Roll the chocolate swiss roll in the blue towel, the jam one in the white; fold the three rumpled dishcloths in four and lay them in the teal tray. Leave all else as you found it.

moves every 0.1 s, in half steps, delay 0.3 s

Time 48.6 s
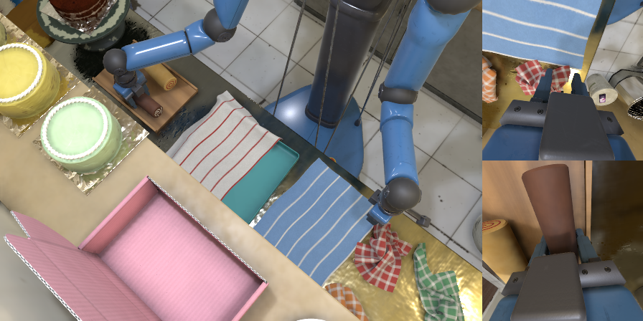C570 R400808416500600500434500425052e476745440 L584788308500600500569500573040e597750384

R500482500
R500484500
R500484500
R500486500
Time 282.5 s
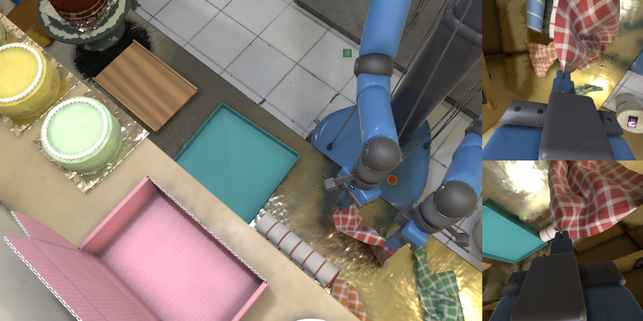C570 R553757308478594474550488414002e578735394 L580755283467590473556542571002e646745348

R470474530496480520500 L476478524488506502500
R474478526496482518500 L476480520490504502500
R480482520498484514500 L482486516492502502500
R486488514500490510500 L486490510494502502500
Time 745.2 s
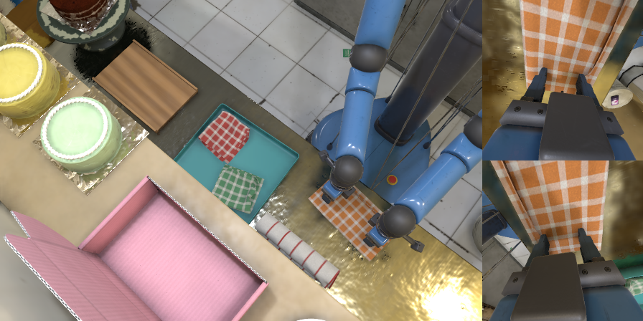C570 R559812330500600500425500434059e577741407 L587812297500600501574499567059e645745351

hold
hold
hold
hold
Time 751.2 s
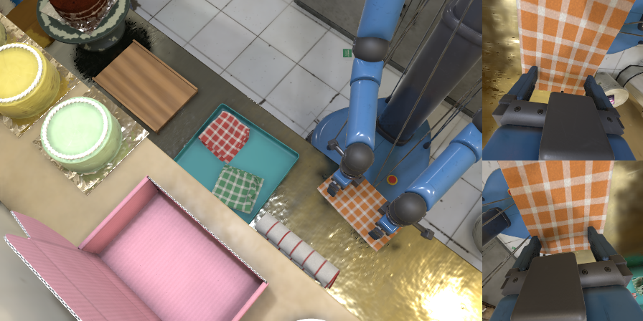C570 R567812339500600500426500433094e581745417 L595812305500600501574500567094e654748359

hold
hold
R502488502 L500486500
R502472502502500498495 L500470500498502500495
R502462502 L498464500498502500496
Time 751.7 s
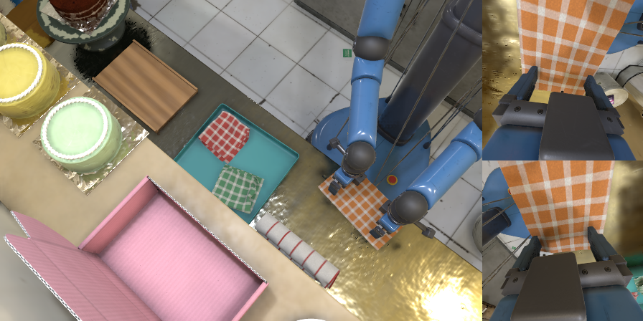C570 R568812340500600500425500433094e581745418 L596812306500600501574499567094e655748359

R500462504498502498488 L498466502500502500488
R500466512496508494500 L496472502500506500500
R500470520496514488488 L490478504500512500485
R500474526494520484500 L486482506500518500500
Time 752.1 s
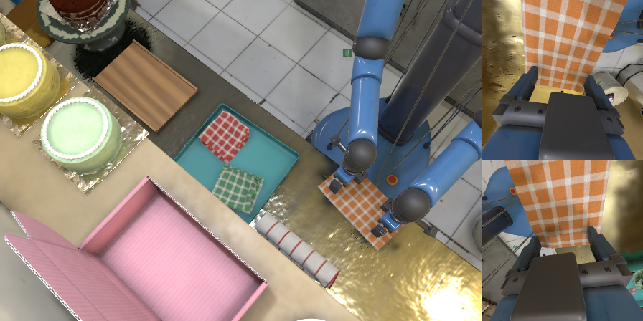C570 R568807340500600500425501433094e582745419 L596807306500600500575500566094e655748360

R500478530492524480492 L484484508500522500483
R500482532492526478500 L484488508500522500500
R500486532492526478493 L482490508500522500492
R500490528492526480500 L482492510500522500500
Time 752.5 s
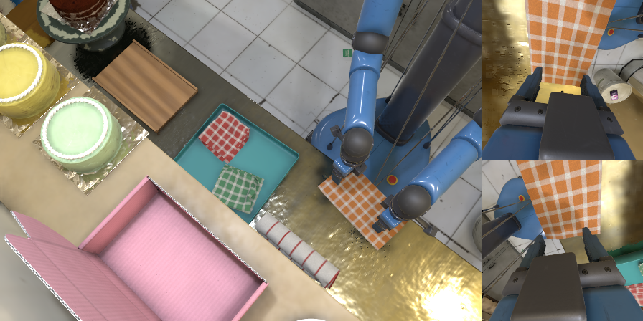C570 R568800344508600496419504441075e581747424 L594801307500600500580500559075e654748359

R500494524492524480500 L484494510500522500497
R500498520492522482500 L484496508500520500500
R500500518492520482500 L484498508500520500497
R502500516492520482500 L484498508500518500500
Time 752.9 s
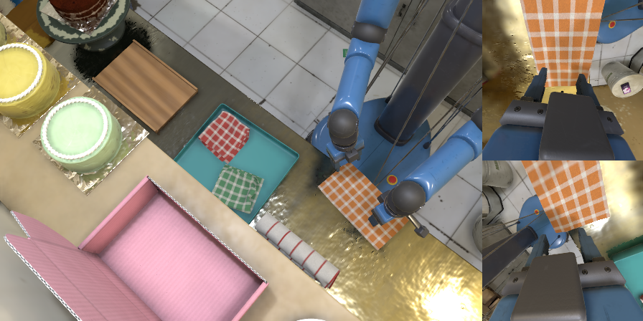C570 R568797351522597486411515457060e582748433 L590799309500600500589500545060e652747359

R502500516494520484497 L484498508500518500497
R502502516494520484500 L482496508500518500500
R502502516492520484496 L482496508500518500497
R500502514492522484500 L482498508500518500500
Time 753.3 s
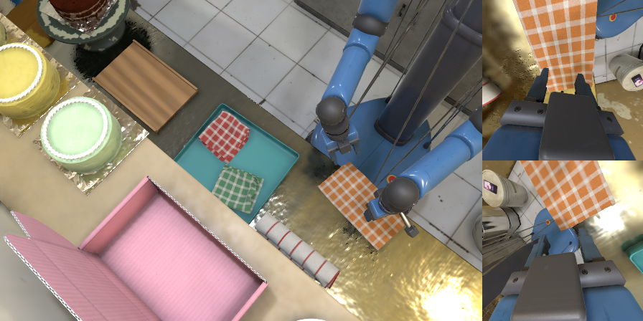C570 R568796355533591476408525471060e585749440 L587799311500600500595500531054e651747358

R502502514494522482500 L482500508500518500497
R502502514494520482500 L480498508500518500500
R502502514492520484500 L480498508500518500497
R502502512492520484500 L482498508502518500500
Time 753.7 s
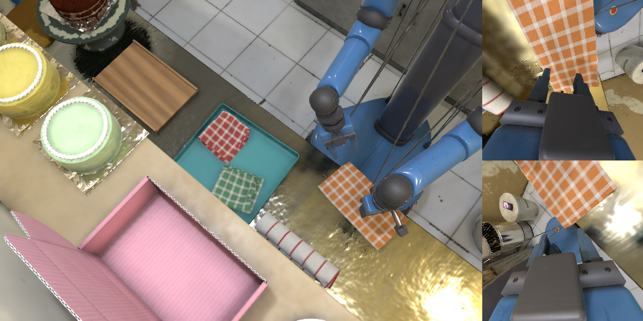C570 R568797358539585465408535484056e588748446 L583798312500600499599500517048e648747357

R502502512492520484497 L482498510502518500497
R502504512494520484500 L480498512500518502500
R500504510494520484500 L480498510500518502497
R500504508492520482500 L480498510500518500500
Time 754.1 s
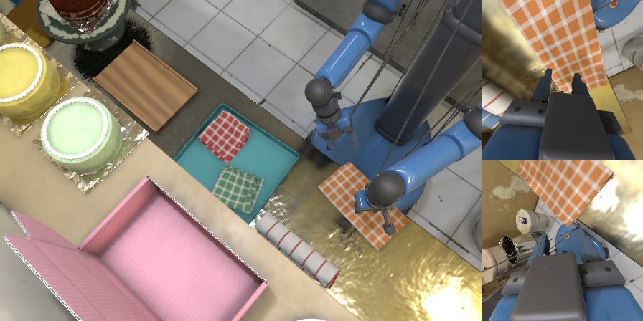C570 R569797361543578454412547496056e592748451 L578798314501600500600499503042e646746356

R500504506492522482500 L480500512500520500497
R502504506494522484500 L480500512500520500500
R502504506494520484497 L482498512500520500497
R502504506492520484500 L482498514500520500500
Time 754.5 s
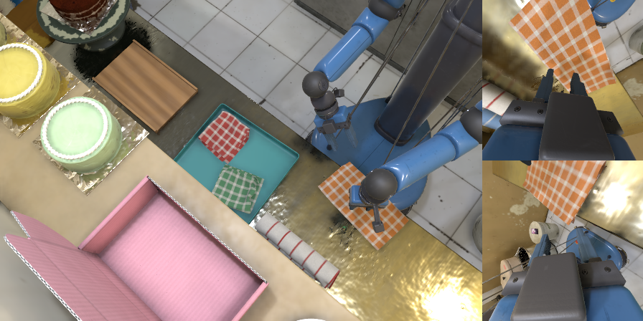C570 R569798363545569443419558506053e597747454 L574798317500600500599500489036e643746356

R502504504492520484500 L482500514500520500500
R500506502492520484500 L480500514500520502500
R500508500492520484500 L480502516500520502500
R502508500494520484500 L480504516500522500500
